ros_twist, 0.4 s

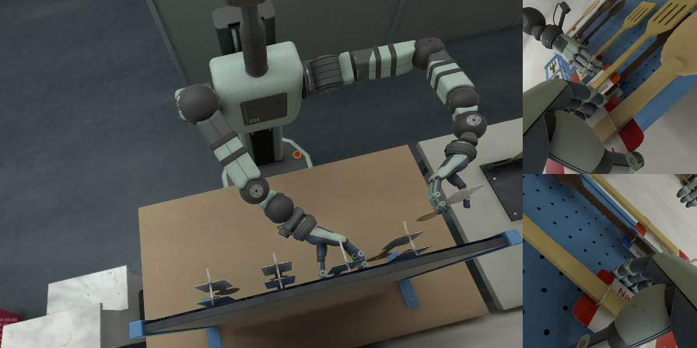R 664 60 304, 98 2 -18, -3 100 -2, 75, tips 13 -6 104, 18 84 105, 3 80 105, -11 81 102. L 580 352 315, 99 -3 -15, 4 100 2, 45, tips 13 -10 104, 18 -71 105, 4 -65 105, -10 -67 102. Base. Camera 722 -81 1044, -42 3 -91, 22 97 -7

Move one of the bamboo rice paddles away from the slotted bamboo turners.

right_twist: {linear: {x: -0.057, y: 0.003, z: 0.000}, angular: {x: 0.00, y: 0.00, z: 0.00}}
right_gripper: {position: 0.081}
right_thumb: {thumb_x: 0.000, thumb_y: -0.005, thumb_z: -0.001}
right_index: {index_x: 0.000, index_y: 0.009, index_z: -0.003}
right_middle: {middle_x: 0.000, middle_y: 0.013, middle_z: 0.001}
right_ring: {ring_x: 0.000, ring_y: 0.011, ring_z: 0.000}
left_twist: {linear: {x: 0.000, y: 0.000, z: 0.000}, angular: {x: 0.00, y: 0.00, z: 0.00}}
left_gripper: {position: 0.030}
left_thumb: {thumb_x: 0.000, thumb_y: 0.000, thumb_z: 0.000}
left_index: {index_x: 0.000, index_y: 0.000, index_z: 0.000}
left_middle: {middle_x: 0.000, middle_y: 0.000, middle_z: 0.000}
left_ring: {ring_x: 0.000, ring_y: 0.000, ring_z: 0.000}
cmd_vel: {linear: {x: 0.000, y: 0.000}, angular: {z: 0.000}}
